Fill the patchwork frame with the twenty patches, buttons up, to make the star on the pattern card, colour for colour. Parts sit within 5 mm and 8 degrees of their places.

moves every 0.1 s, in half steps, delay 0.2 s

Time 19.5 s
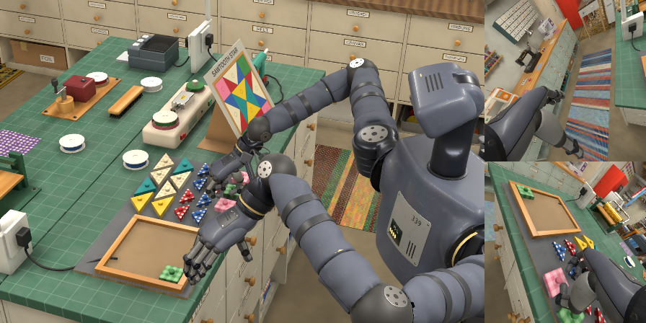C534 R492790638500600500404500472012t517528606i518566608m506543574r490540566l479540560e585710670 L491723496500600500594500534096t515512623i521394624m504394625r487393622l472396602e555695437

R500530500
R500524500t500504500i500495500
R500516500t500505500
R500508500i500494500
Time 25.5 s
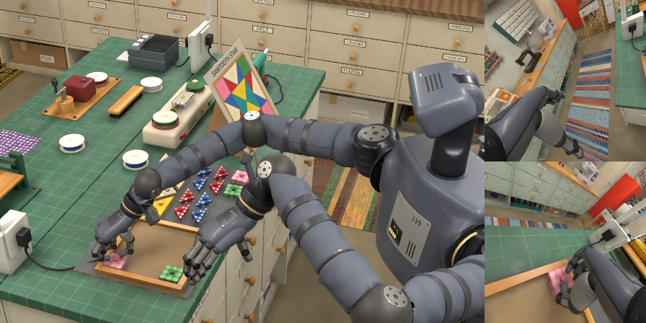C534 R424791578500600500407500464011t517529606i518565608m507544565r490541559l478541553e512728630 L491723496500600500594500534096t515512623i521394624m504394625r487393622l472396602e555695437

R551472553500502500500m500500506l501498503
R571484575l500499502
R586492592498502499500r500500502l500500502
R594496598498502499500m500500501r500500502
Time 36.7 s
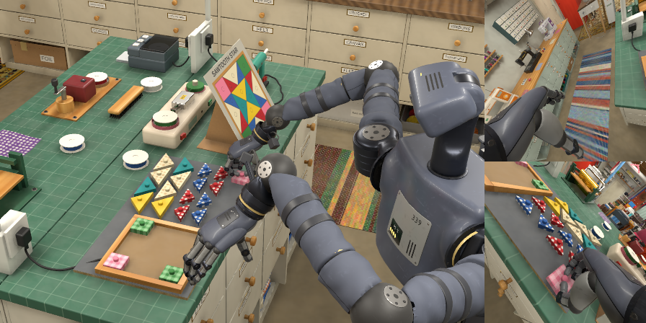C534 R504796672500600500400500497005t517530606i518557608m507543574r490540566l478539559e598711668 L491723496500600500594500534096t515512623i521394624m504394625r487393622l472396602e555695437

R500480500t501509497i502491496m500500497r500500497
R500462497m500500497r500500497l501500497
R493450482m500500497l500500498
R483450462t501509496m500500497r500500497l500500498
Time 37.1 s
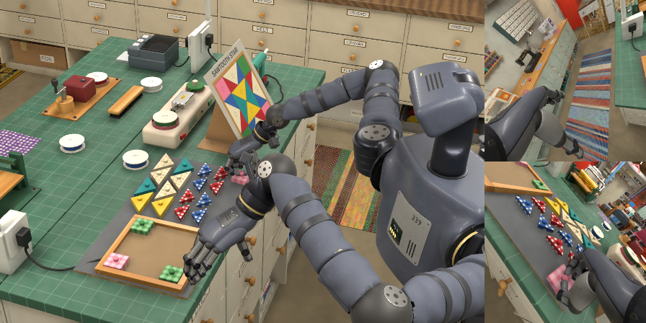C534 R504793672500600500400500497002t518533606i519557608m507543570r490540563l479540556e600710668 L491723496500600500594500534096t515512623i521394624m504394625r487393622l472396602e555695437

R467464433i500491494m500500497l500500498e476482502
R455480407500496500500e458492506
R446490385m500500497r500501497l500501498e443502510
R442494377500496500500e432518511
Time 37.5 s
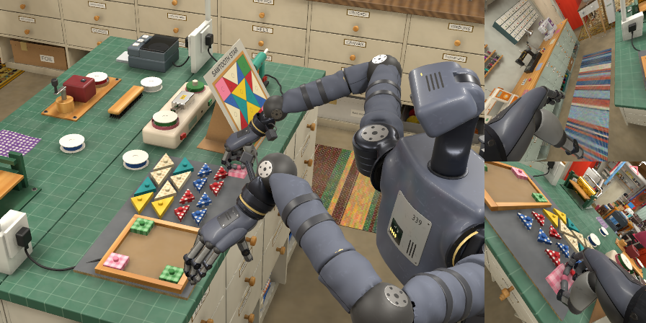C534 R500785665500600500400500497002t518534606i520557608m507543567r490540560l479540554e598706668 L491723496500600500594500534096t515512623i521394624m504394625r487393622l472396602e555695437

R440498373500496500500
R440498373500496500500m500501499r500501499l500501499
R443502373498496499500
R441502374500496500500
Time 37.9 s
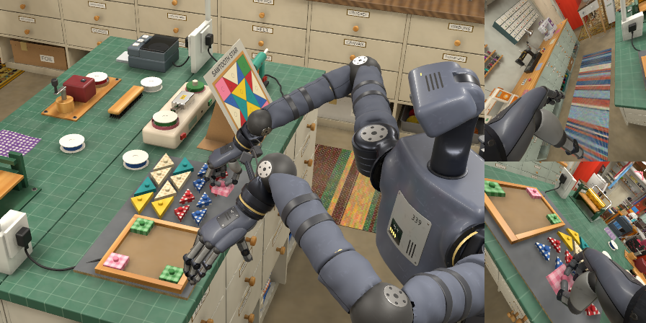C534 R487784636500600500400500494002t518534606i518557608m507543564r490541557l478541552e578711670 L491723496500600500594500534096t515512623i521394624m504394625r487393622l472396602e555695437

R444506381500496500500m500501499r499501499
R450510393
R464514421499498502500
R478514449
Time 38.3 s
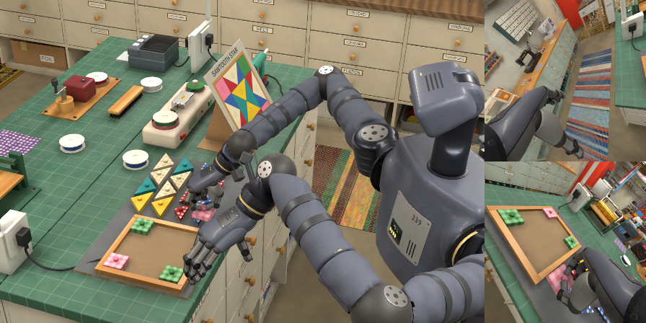C534 R475785610501600500400501491003t518533606i518557608m507545563r490542556l478542551e554717665 L491723496500600500594500534096t515512623i521394624m504394625r487393622l472396602e555695437

R491510476
hold
hold
hold
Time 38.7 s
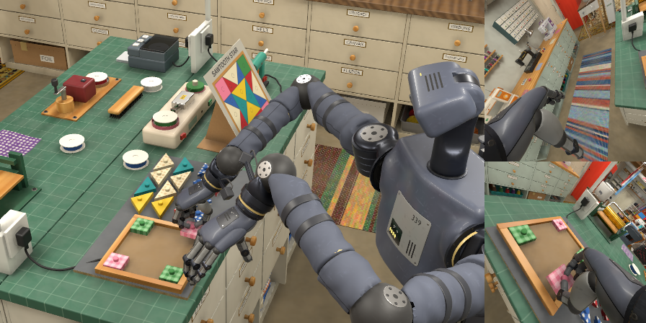C534 R471787600500600500400500490003t518533606i518557608m507545562r490542556l478542551e547719662 L491723496500600500594500534096t515512623i521394624m504394625r487393622l472396602e555695437

R500502500501496496500
R499504502500494493500
R499508502502496494500
R500514500
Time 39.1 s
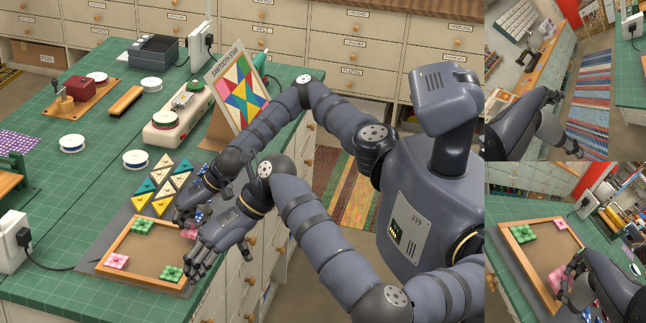C534 R471788601502600500401502488003t518533606i518557608m507545562r490542556l478542551e547719662 L491723496500600500594500534096t515512623i521394624m504394625r487393622l472396602e555695437

R501520498
R502522501
R503518502
R505512504
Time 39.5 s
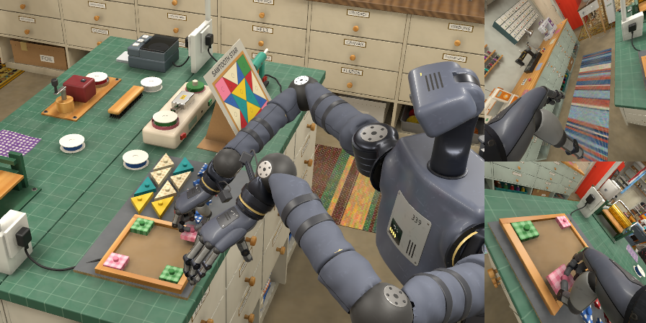C534 R471791601504600501401504487003t518533606i518557608m507545562r490542556l478542551e546720662 L491723496500600500594500534096t515512623i521394624m504394625r487393622l472396602e555695437

R506508502
R504508501
hold
hold
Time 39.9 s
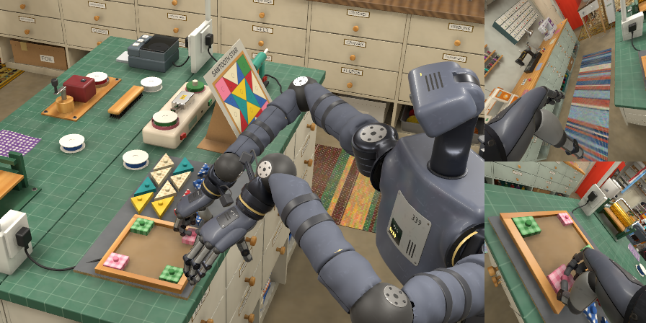C534 R472794601504600501401504487003t518534606i518557608m507545562r490542556l478542551e546720662 L491723496500600500594500534096t515512623i521394624m504394625r487393622l472396602e555695437

R499500502
hold
Rt500506497i502492496r500501500
Rt500502499i501497499
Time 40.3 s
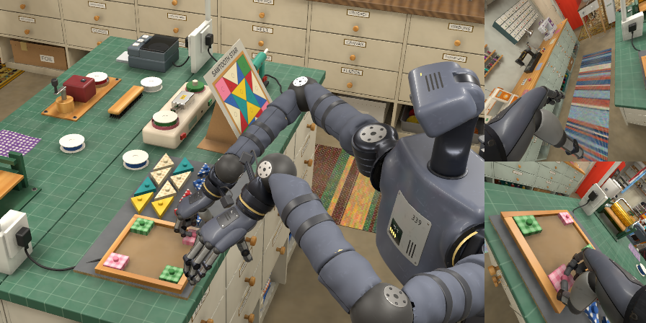C534 R472794601504600501401504487003t518534606i518557608m507545562r490542556l478542551e546720662 L491723496500600500594500534096t515512623i521394624m504394625r487393622l472396602e555695437

Rt500499500i500501500r500499500
Rt500498500i499502500r500499500
Rt500496500i499503499
Rt500495500i499504500
hold
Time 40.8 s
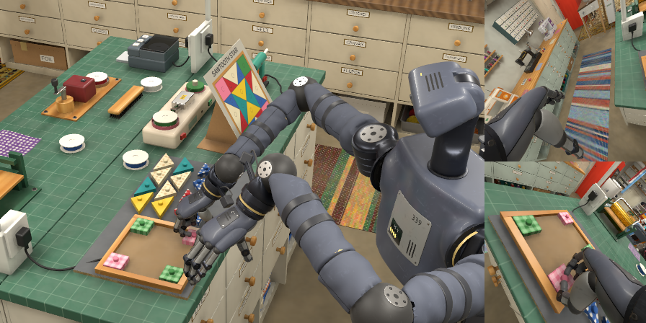C534 R472794601504600501401504487006t518531607i518559608m507545562r490542556l478542551e546720662 L491723496500600500594500534096t515512623i521394624m504394625r487393622l472396602e555695437

Rt499500500i500504500m500499505r500500503l500499501
Rm500498507r500499504l501498505
R500498500m500499507
R500496500t500501500m500500506r500498503l500500503
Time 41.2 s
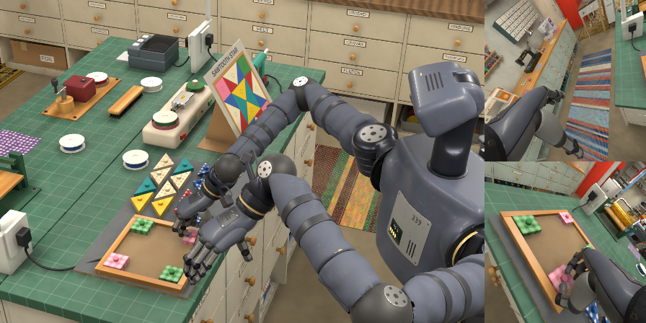C534 R472794601504600501401504487010t518529607i518564608m507544566r490541559l478540553e546720662 L491723496500600500594500534096t515512623i521394624m504394625r487393622l472396602e555695437

R500482500m499500504r500498503l500500502
R499470502t500498500i499502500m499500504r500499503l500500502
R495464514t500498500
R489468532500498500500r500500502l500500502
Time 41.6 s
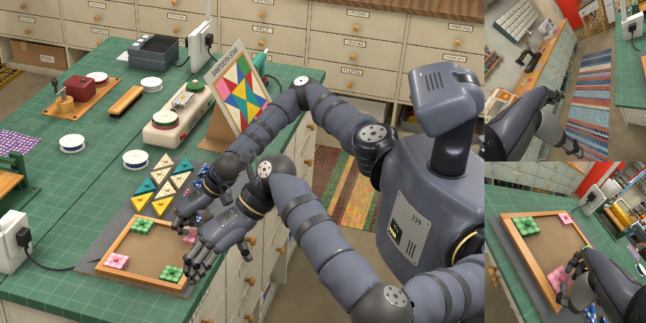C534 R471791602504600501401504487010t517529607i518565608m506543573r490539563l478540557e547720662 L491723496500600500594500534096t515512623i521394624m504394625r487393622l472396602e555695437

R476476559499498502500r500500502
R466488587499496502500
R460494605499496502500r500501501l501500501
R455496614499496502500r500501501
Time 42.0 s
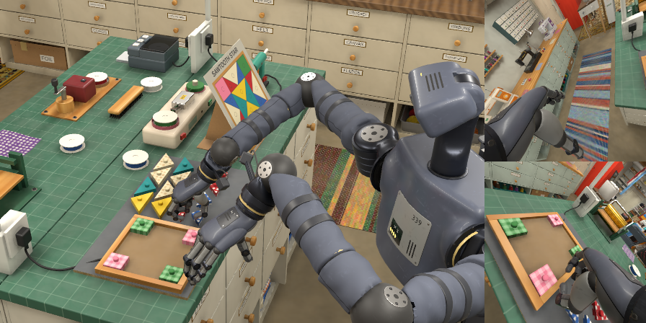C534 R467786613503600501401503486012t517528607i517566608m506544574r490539565l478540559e552718664 L491723496500600500594500534096t515512623i521394624m504394625r487393622l472396602e555695437

R454500615500496503500
R455504614500496503500l500499500
R457508608500496503500
R461510596500496503500
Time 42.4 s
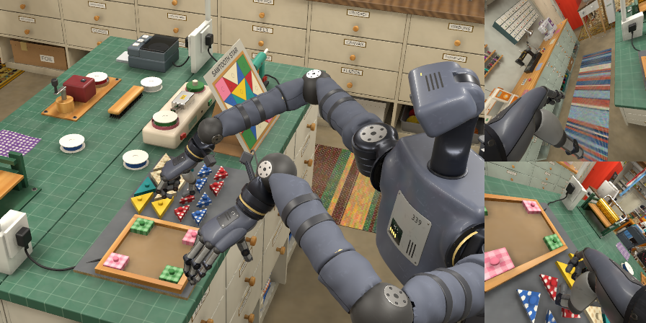C534 R457786637502600500402502483012t517528607i517567608m506544574r490540566l479540559e554717665 L491723496500600500594500534096t515512623i521394624m504394625r487393622l472396602e555695437

R472516571500496503500
R483518547
R490512523
R497502508502500501500
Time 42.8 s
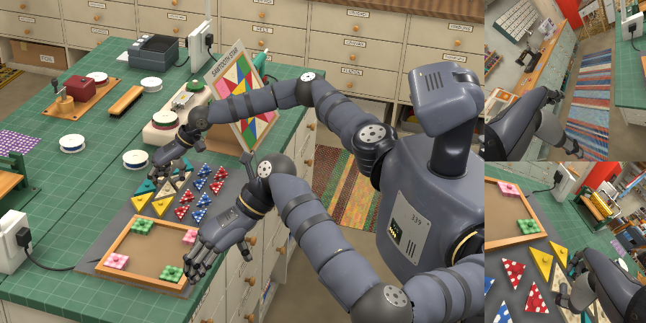C534 R450789653501600500402501480012t517528607i517567608m506544574r490540566l479539559e550719663 L491723496500600500594500534096t515512623i521394624m504394625r487393622l472396602e555695437

hold
hold
R501516498
R501530498
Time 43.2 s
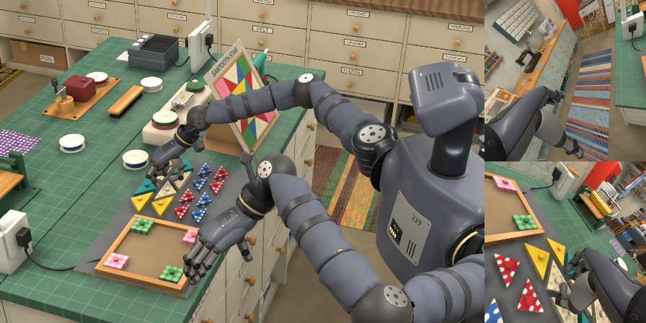C534 R450789654500600500402500480012t517528607i517567608m506544574r490540566l479539559e549719663 L491723496500600500594500534096t515512623i521394624m504394625r487393622l472396602e555695437

R500532497
R501522498t500504500i501495500
R501514498t500505500i501494500
hold
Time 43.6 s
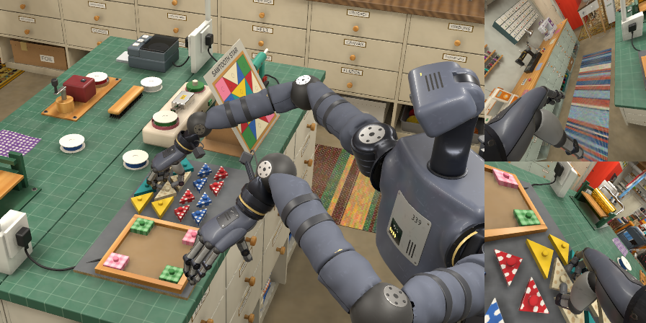C534 R450795654500600500402500480011t517528607i517566608m506544574r490540566l479539559e548720663 L491723496500600500594500534096t515512623i521394624m504394625r487393622l472396602e555695437

R500504500i500494500
Ri500494500
Rt500498500
R502502501500500500500t500499499i500498499
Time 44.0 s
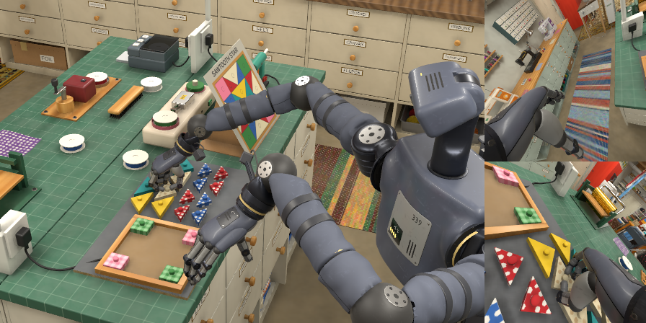C534 R450796654500600500402500480004t517532607i518558609m506543574r490540566l479539559e547720662 L491723496500600500594500534096t515512623i521394624m504394625r487393622l472396602e555695437

Rt501504497i501496497m500500499r500500498l500501499
Rt501508496i502493495m500500497r500500497l501500497
R500498500t501509496l501501497
R500480500t500509497i501491496m500500497r500500497
R498462496m500500497r500500497l501501498
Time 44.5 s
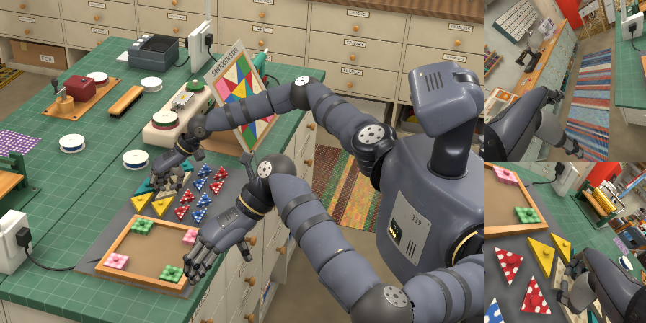C534 R450796654500600500402500480002t518533605i519557607m506543572r490540564l479539557e548720662 L491723496500600500594500534096t515512623i521394624m504394625r487393622l472396602e555695437

R496450482m501500497l500500498
R489450462t501508496m500500497r500500497l500500498
R476462432
R464478404m500500497r500501497l500501498
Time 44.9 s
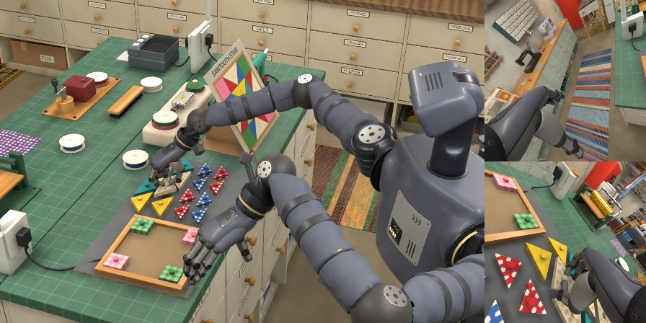C534 R449788652500600500402500480002t517534606i518557608m506544568r490540561l479540555e549719663 L491723496500600500594500534096t515512623i521394624m504394625r487393622l472396602e555695437

R457490383
R456496375
R455498372m500501498r500501498l500501498
R454500374
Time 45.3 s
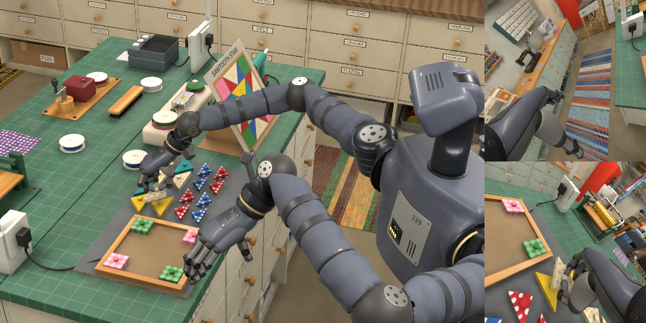C534 R442784631500600500402500480002t518534606i518557608m506544565r490541558l479541553e539722658 L491723496500600500594500534096t515512623i521394624m504394625r487393622l472396602e555695437

R457506381e431512446
R463510393i502490494m500501499r499502499e436508445
R472512420e453510455
R483516450e471512469
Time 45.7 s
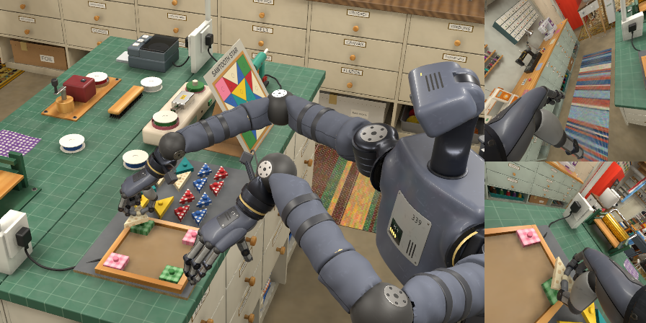C534 R433785605500600500402500480002t518534606i518557608m506545564r490541556l478542551e525725647 L491723496500600500594500534096t515512623i521394624m504394625r487393622l472396602e555695437

R494510478
R499504494
hold
R500500500
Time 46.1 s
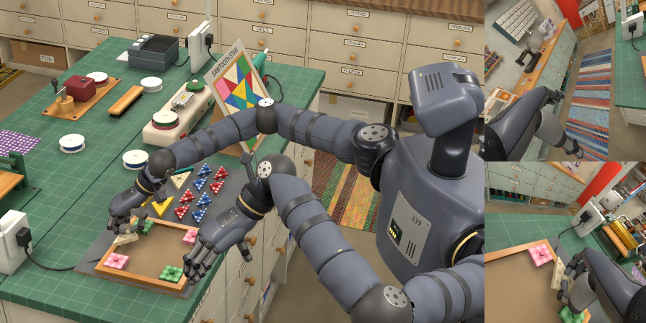C534 R430787595500600500402500480003t518534606i518557608m506545563r490543556l478542551e521727642 L491723496500600500594500534096t515512623i521394624m504394625r487393622l472396602e555695437

hold
R500508500
R500518500
R502524501
R500522500
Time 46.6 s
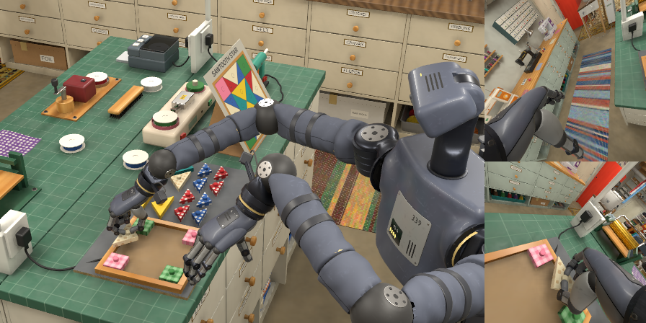C534 R430789595500600500402500480003t518534606i518557608m506545563r490543556l478542551e521727642 L491723496500600500594500534096t515512623i521394624m504394625r487393622l472396602e555695437

R497518500
R497514500
R499510502
R499508502
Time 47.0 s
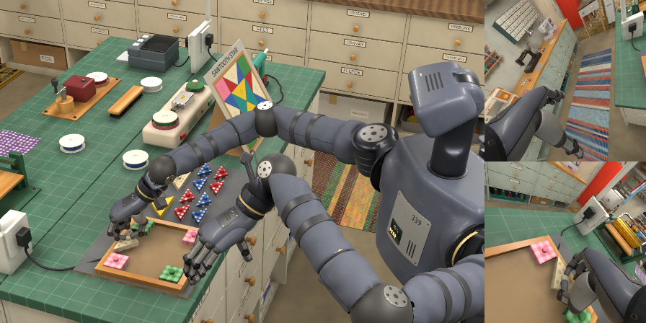C534 R429793595500600500402500480003t518534606i518557608m506545563r490543556l478542551e520729641 L491723496500600500594500534096t515512623i521394624m504394625r487393622l472396602e555695437

hold
hold
Rt500506498i501492496
Rt500502499i500497499
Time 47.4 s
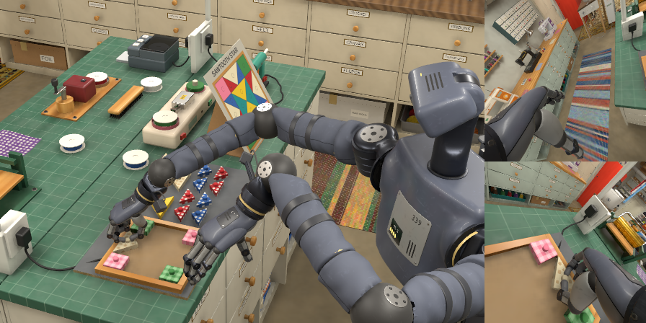C534 R429794596500600500402500480003t518533606i518558609m506545563r490543556l478542551e520729641 L491723496500600500594500534096t515512623i521394624m504394625r487393622l472396602e555695437

Rt500499500i500501500
Rt500497500i500502500
Rt500496500i500503499
Rt500495500i500504499
Rt500497500i499504500
Rt500501500
Rt500502500i499502500m500499503r500498502l500499502
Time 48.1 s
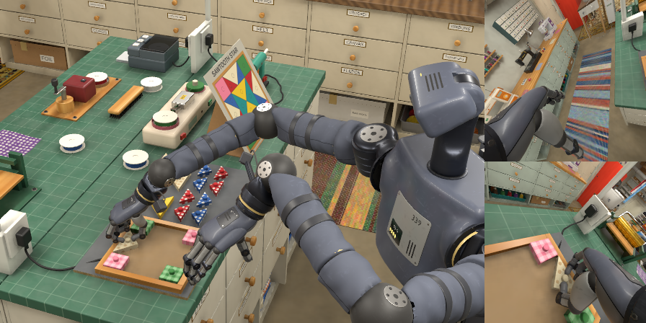C534 R429795596500600500402500480011t518528606i518562608m506545563r490543556l478542551e520729641 L491723496500600500594500534096t515512623i521394624m504394625r487393622l472396602e555695437

Ri500502500
R500496500r500499502
R500482500
R502468501t500498500i500502500m500500502r500500502l501500502
R508460516m500499505r500499504
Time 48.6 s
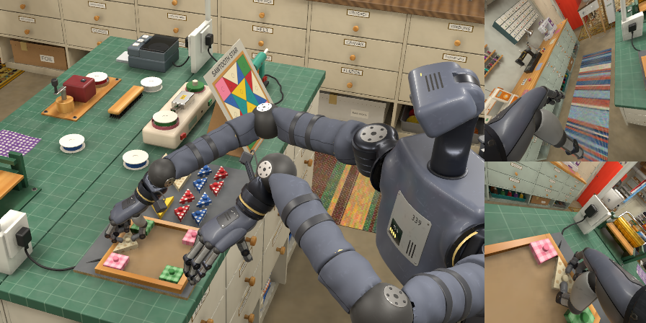C534 R429794596500600500402500480009t518530606i518565608m506544566r490541558l478541553e520729641 L491723496500600500594500534096t515512623i521394624m504394625r487393622l472396602e555695437

R517462538m500500506r500500504l501498503
R526472569m500500505r500500502l501498503
R537484597m500500504r500500502l501499503
R546492616r500500502l500500502
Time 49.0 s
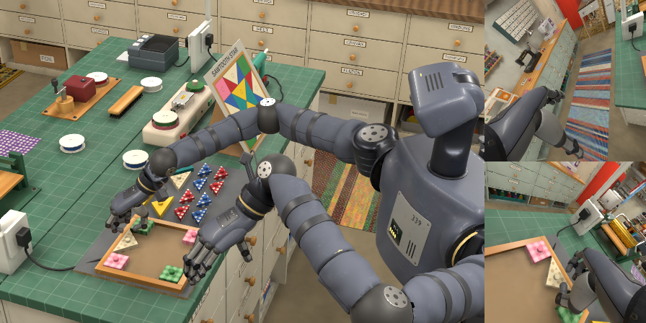C534 R431786601500600500402500480012t518528606i518566608m506544571r490541562l479540555e525726647 L491723496500600500594500534096t515512623i521394624m504394625r487393622l472396602e555695437

R551496625r500500502l500500502
R552498628r500500502l500500502
R552500628r500500502
R551502630
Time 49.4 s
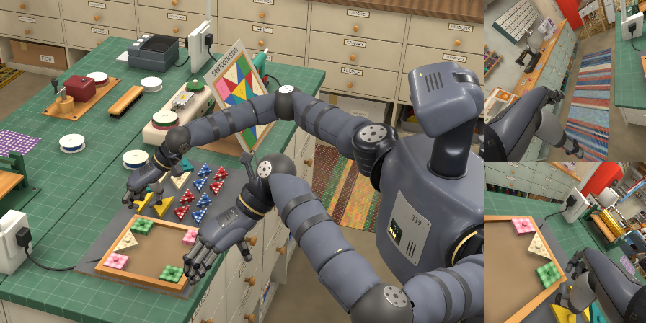C534 R441785626500600500402500480012t518528606i518566608m506543574r490541564l478539558e541722659 L491723496500600500594500534096t515512623i521394624m504394625r487393622l472396602e555695437

R551504630
R548508620
R543512607
R532518581
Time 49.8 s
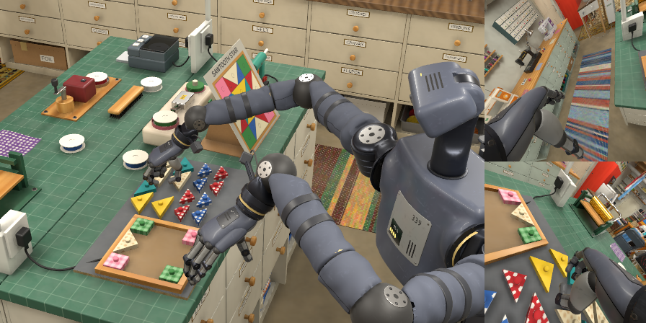C534 R451785653500600500402500480012t518528606i518566608m506543574r490541566l479539559e553717665 L491723496500600500594500534096t515512623i521394624m504394625r487393622l472396602e555695437

R521522553
R511516526
hold
hold
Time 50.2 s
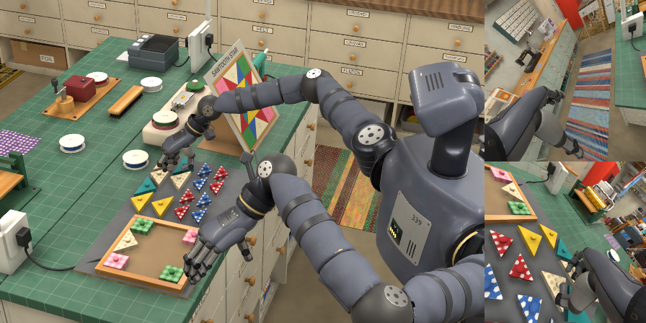C534 R457789669500600500402500480012t518528606i518566608m506543574r490541566l479539559e555716665 L491723496500600500594500534096t515512623i521394624m504394625r487393622l472396602e555695437

hold
R498514499
R498528499
R500530500
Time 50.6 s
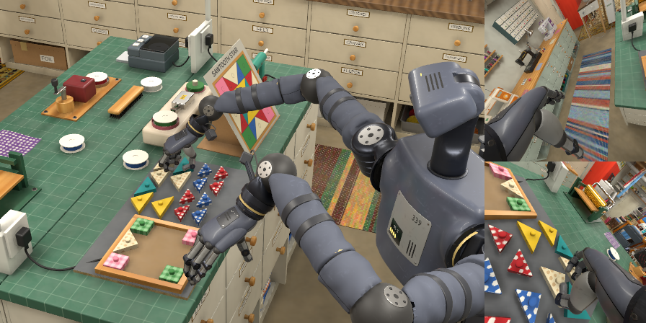C534 R457790669500600500402500480012t518528606i518566608m506543574r490541566l479539559e555717665 L491723496500600500594500534096t515512623i521394624m504394625r487393622l472396602e555695437

R500524500t500504500i500496500
R501514498t499505500i500495500
R501508498t500504500
Rt500502500i501495500
